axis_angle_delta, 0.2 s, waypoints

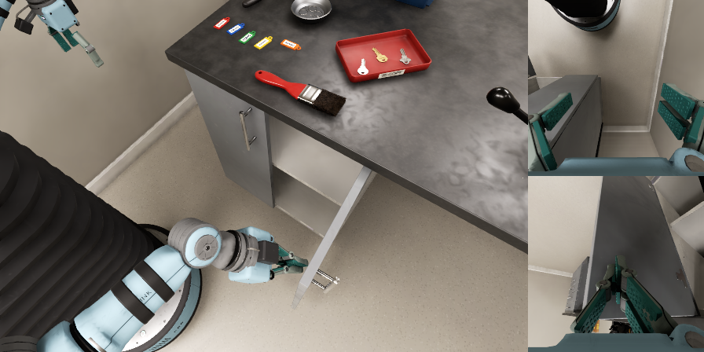R 350 -537 812, 38 -52 -76, 81 58 1, 0. L 455 212 906, 0 0 -100, 0 100 0, 120. Camera 252 -581 1383, 34 33 -88, 60 -80 -6

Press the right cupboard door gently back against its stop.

right position: 0.1 -3.8 0.1; rotation: -0.05 0.04 -1.00 3.2
left position: 0.0 0.0 0.0
